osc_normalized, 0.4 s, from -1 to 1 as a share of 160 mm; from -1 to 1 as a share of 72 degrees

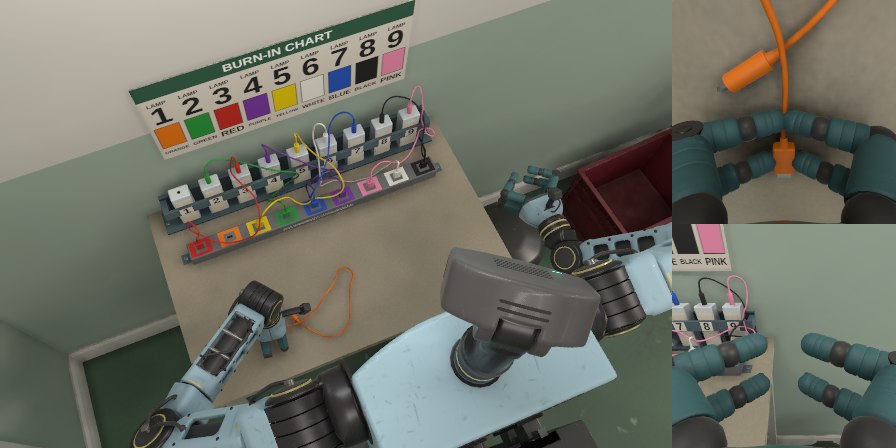R 419 -363 977, 100 0 -9, 0 -100 0, 22, tips 19 -19 109, 19 20 109, -19 19 109, -19 -19 109. L 337 239 791, 0 0 -100, -99 13 0, 0, tips 19 6 108, 19 -7 108, -19 -14 108, -19 14 108. Base. Camera -37 220 2125, 39 -14 -91, -37 -93 -1

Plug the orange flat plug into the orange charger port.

[0.000, 0.002, 0.001, 0.000, 0.000, 0.000, 0.60, 0.000, 0.000, 0.000, 0.000, 0.000, 0.000, 0.000, 0.000, 0.000, 0.000, 0.000, 0.000, -0.001, 0.000, 0.120, 0.000, 0.000, 0.000, 1.00, 0.000, 0.000, 0.000, 0.000, 0.000, 0.000, 0.000, 0.000, 0.000, 0.000, 0.000, 0.000, 0.000, 0.000, 0.000]
